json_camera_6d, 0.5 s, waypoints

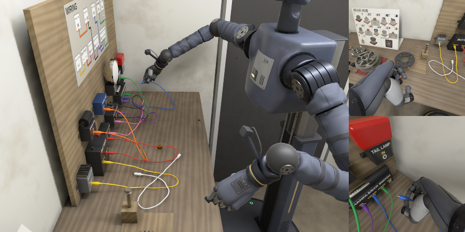R -174 -188 1643, -42 90 12, -35 -28 89, 1, tips 18 35 106, 19 56 108, 7 45 63, -10 43 56, -22 42 50. L 126 220 792, -15 46 87, 84 -40 36, 10, tips 18 -29 107, 17 -65 108, 7 -43 74, -10 -40 66, -21 -39 59. Base. Camera 781, 1 -86 -51
{"right": {"position": [-0.174, -0.188, 1.643], "rotation": [-0.836, -0.337, -0.432, -0.347, -0.283, 0.894], "gripper": 0.001, "thumb": [0.018, 0.035, 0.106], "index": [0.019, 0.056, 0.108], "middle": [0.007, 0.045, 0.063], "ring": [-0.010, 0.043, 0.056], "little": [-0.022, 0.042, 0.050]}, "left": {"position": [0.126, 0.220, 0.792], "rotation": [-0.515, -0.790, 0.332, 0.844, -0.400, 0.356], "gripper": 0.010, "thumb": [0.018, -0.029, 0.107], "index": [0.017, -0.065, 0.108], "middle": [0.007, -0.043, 0.074], "ring": [-0.010, -0.040, 0.066], "little": [-0.021, -0.039, 0.059]}, "base": [0.000, 0.000, 0.000]}

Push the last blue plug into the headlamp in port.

{"right": {"position": [-0.140, -0.229, 1.557], "rotation": [-0.896, -0.409, -0.170, -0.209, 0.052, 0.977], "gripper": 0.000, "thumb": [0.019, 0.046, 0.100], "index": [0.021, 0.045, 0.101], "middle": [0.007, 0.044, 0.063], "ring": [-0.011, 0.043, 0.056], "little": [-0.021, 0.042, 0.050]}, "left": {"position": [0.126, 0.220, 0.792], "rotation": [-0.515, -0.790, 0.332, 0.844, -0.400, 0.356], "gripper": 0.010, "thumb": [0.018, -0.028, 0.106], "index": [0.018, -0.066, 0.108], "middle": [0.007, -0.043, 0.074], "ring": [-0.010, -0.041, 0.067], "little": [-0.021, -0.039, 0.060]}, "base": [0.000, 0.000, 0.001]}
